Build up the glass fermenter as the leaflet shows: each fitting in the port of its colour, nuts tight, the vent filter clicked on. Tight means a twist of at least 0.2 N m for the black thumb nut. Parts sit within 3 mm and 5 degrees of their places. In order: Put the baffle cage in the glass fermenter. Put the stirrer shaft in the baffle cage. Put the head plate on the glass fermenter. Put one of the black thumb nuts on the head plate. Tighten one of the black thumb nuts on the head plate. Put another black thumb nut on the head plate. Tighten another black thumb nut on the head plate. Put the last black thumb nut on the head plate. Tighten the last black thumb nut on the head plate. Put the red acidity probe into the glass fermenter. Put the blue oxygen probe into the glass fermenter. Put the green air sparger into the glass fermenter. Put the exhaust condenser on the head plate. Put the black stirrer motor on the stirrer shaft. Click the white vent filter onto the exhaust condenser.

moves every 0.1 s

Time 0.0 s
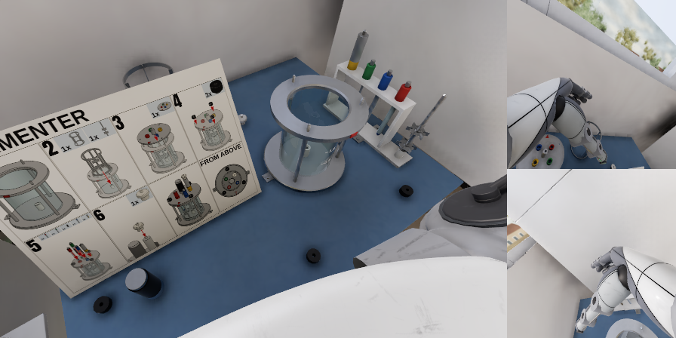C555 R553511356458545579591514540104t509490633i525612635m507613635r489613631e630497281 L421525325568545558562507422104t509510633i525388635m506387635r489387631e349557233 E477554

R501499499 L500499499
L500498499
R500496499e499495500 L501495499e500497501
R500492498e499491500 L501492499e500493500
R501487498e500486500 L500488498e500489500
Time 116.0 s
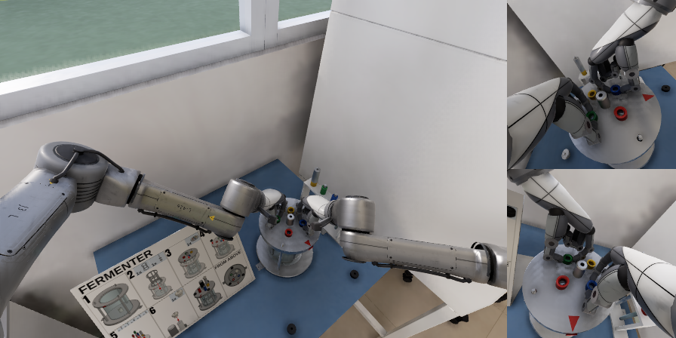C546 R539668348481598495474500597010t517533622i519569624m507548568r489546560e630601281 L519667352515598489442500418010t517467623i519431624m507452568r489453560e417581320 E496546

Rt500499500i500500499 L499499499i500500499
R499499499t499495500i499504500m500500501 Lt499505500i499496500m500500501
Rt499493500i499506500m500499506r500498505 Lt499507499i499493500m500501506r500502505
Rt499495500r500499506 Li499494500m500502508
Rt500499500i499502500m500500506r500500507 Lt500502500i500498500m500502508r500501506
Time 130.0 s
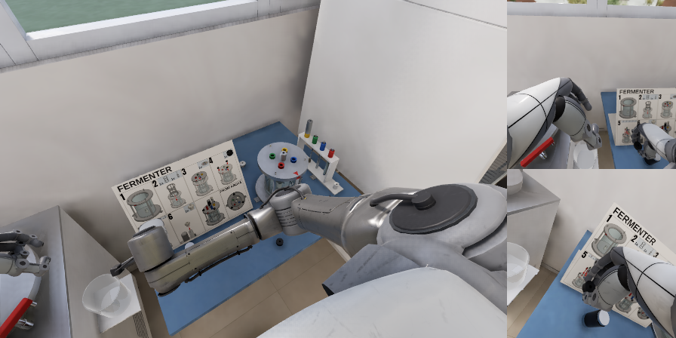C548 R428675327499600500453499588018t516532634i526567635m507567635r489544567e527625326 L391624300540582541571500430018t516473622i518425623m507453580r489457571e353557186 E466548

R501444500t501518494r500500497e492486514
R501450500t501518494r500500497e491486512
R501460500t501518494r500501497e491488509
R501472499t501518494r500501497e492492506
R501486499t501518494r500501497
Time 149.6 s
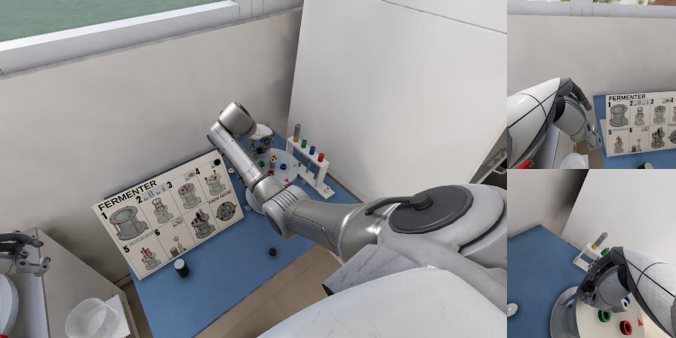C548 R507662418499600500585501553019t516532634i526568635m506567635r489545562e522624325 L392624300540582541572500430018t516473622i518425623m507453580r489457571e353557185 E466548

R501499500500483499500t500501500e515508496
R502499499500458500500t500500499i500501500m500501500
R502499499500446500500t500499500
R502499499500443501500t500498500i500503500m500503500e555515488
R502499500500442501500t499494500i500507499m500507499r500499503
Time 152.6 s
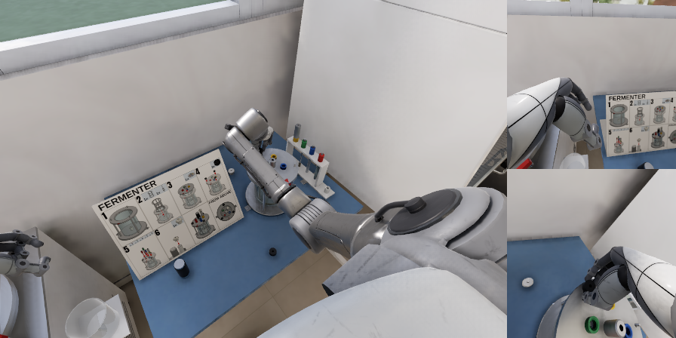C548 R507663418498600500549501587019t516532634i526568635m506568634r489546560e537631320 L391624300540582541572500430018t516473622i518425623m507453580r489457571e353557185 E466548

R500498500500555498500t500508498i499496499m500499500
R500497499500537498500t500503499i500499500m500499500
R500497499500514498500t500501500i500501500m500501500
R502498499500483499500t500499500i500501500
R503499499500458499500t500499500i500501500m500501500
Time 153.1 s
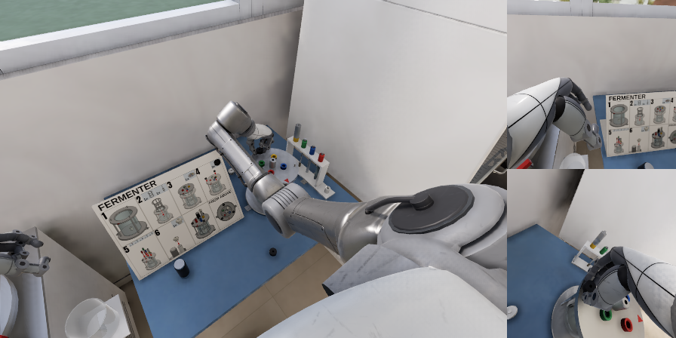C549 R507662418499600500585500552021t516532634i526570636m506570635r489546560e525625324 L392624300540582541571500430018t516473622i518425623m507453580r489457571e353557185 E466548

R503499499500445500500t500499500i500501500e552522484
R502499499500442500500t500497500i500503500m500503500
R502500499500443501500t499494500i500506500m500506500r500499503
R502500500500443501500t499495500m500505500r500499506e558498502
R502499500500442501500r500499507
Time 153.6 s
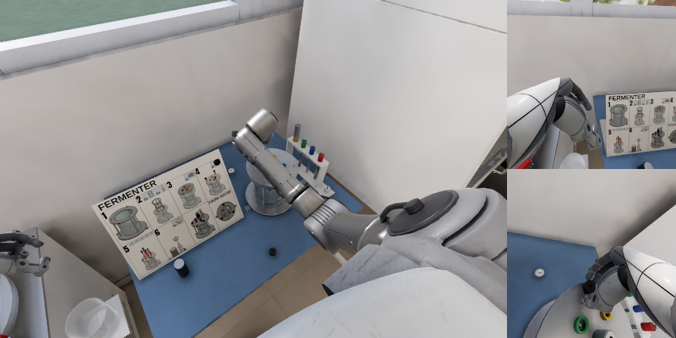C548 R506662418501600500507500600031t515527634i526574636m506574635r489546561e552632320 L391624300540582541571500430018t516473622i518425623m507453580r489457571e353557186 E466548

R502499499500442502500t501504500i499496500m500499501r500498509
R502499499499442502500t501506500i499493500m500496501
R502498500499443502500t501506500
R502497501499443502500t501505500i500495500m500494500e518459537
R502498500499446503500t500503499i500497499m500498499
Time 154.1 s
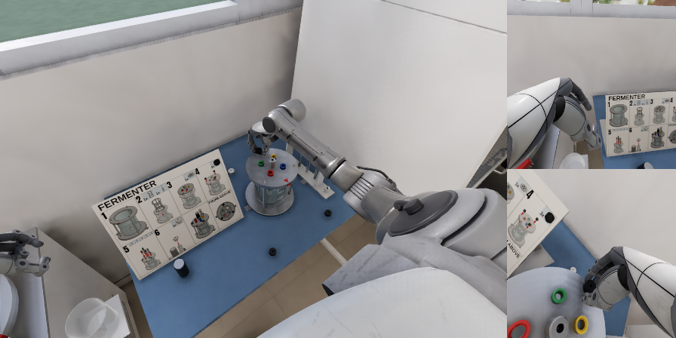C548 R507663418502600500413502550023t515532634i526571636m506571636r489543572e572617332 L391624300540582541571500430018t516473622i518425623m507453580r489457571e352557185 E466548

R500497500499463503500t501514496i499491497m500493497r500500497
R501497499499486502500t502524491i498487495m500490495
R501497498499517501500t502524492r500500497
R501497498500542500500t502521493i498488496m500492497r500500497e504526475
R500497498500554500500t502521493i498487496r500500497
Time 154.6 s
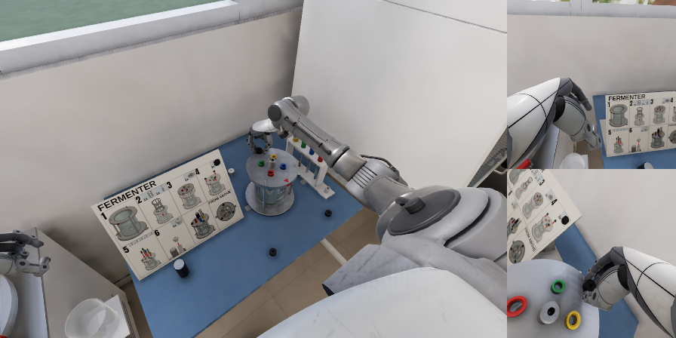C549 R507663418501600499411501546018t516534634i526569635m507568634r489543568e574615333 L391624300540582541571500430018t516473622i518425623m507453580r489457571e353557185 E466548

R500497498501557500500t502521493m500491497r500500497e477537468
R499497499501557500500t501519493r500500497
R499498499501558499500t501518494i498488497m500492497r500501497
R499498499501558499500t501516495i498489497m499493497r500501497
R499497499501558498500t501515495i498491497m499494497r500501497
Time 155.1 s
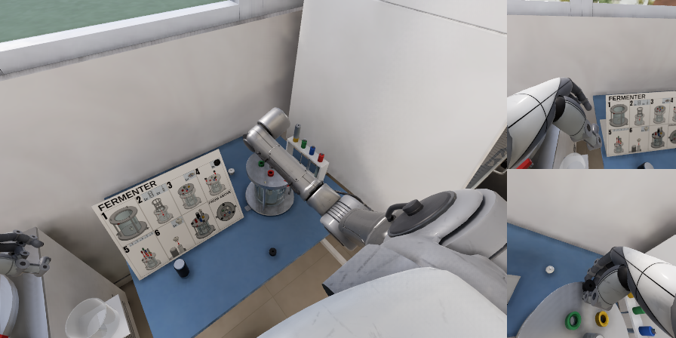C548 R507663418499600499491501600018t516534634i526569636m507568635r489544563e556631320 L391624300540582541572500430018t516473622i518425623m507453580r489457571e353557185 E466548

R500498500501557498500t501514496i498492497m500495498r500501498
R500498500500557498500t501512497i498493498m500497499
R500497500500557498500t501512496r500502499e441480518
R500498500500554498500t501510497i499495499m500498499r500501499
R500498499500537498500t500504499i500498499m500499499r500499500
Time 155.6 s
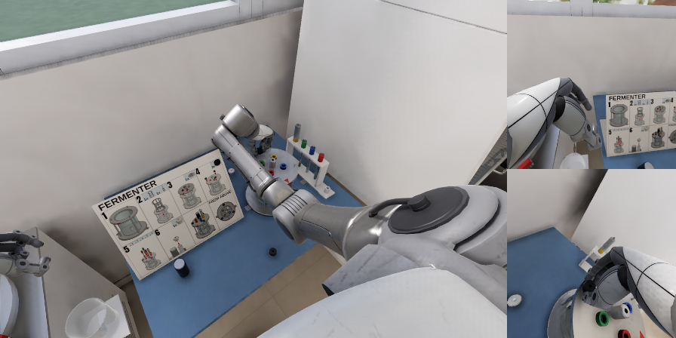C548 R507663418499600500579501562019t516532634i526568635m506568634r489546561e527626324 L392624300540582541572500430018t516473622i518425623m507453580r489457571e353557185 E466548

R500497499500518498500t500501500i500501500m501500500r500499501
Rt500499500m500500499
Ri500501500m500501500
Rt500499500i500501500
Rt500497500i500503500m500503500
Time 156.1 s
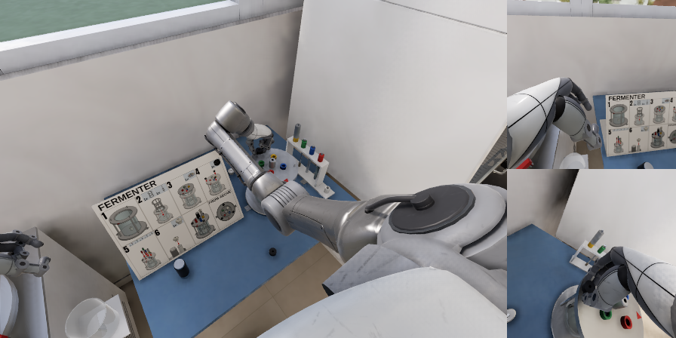C548 R506662418500600501587500548023t515531634i526570636m507570634r489545562e522623326 L391624300540582541572500430018t516473622i518425623m507453580r489457571e353557185 E466548

Rt499495500i500505500m500505500r500499503
R502500500500488500500m500505501r500499506
R502500500500467501500r500499506
R503500499499450501500r500499506e547523484
R503499498500444501500r500499504
